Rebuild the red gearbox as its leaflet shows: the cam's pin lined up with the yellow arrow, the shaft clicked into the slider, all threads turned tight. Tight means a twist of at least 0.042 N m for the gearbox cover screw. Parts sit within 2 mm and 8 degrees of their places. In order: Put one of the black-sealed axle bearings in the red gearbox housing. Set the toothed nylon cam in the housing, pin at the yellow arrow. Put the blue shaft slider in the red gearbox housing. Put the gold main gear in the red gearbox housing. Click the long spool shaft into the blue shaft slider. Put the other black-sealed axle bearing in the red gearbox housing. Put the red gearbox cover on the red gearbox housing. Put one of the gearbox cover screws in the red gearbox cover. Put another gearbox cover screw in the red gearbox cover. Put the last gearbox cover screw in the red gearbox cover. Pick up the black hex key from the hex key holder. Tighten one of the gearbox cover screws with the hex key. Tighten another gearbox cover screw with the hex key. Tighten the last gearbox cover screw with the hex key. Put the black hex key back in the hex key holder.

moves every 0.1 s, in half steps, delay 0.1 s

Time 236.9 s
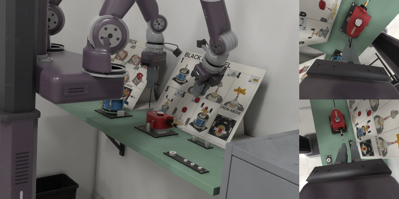C513 R545577620482579559581479554016e522471578 L508585663500600500447500415003e465474654

hold
hold
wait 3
L498500499500510500500
L498504499500530500500
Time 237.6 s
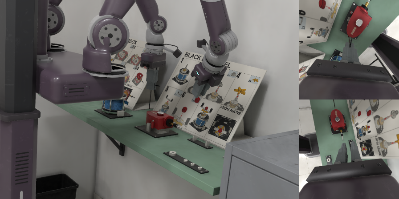C513 R545577620482579559581479554016e522471578 L508586663500600500447501415003e465474654

L499506497500544500500
L500506500497544501500
L499504502497532501500
L497504501500516500500
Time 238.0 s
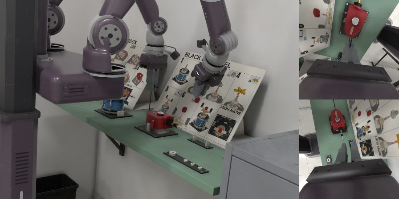C513 R545577620482579559581479554016e522471578 L508587663500600500425499434003e466475654

L497504501
L496506500
L495506502
L495506502
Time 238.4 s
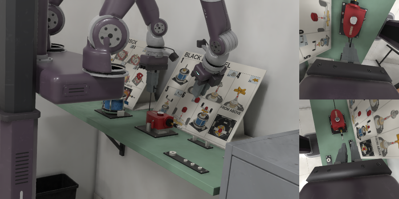C513 R545577620482579559581479554016e522471578 L508589663500600500422500437003e467476654

L496506503
L497506501
L497506501
L497498501
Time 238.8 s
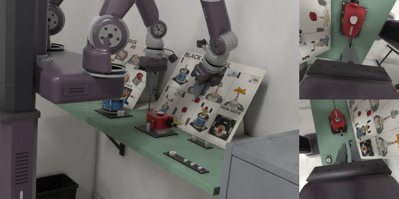C513 R545577620482579559581479554016e522471578 L508590663500600500422500437003e467476655

hold
hold
hold
hold
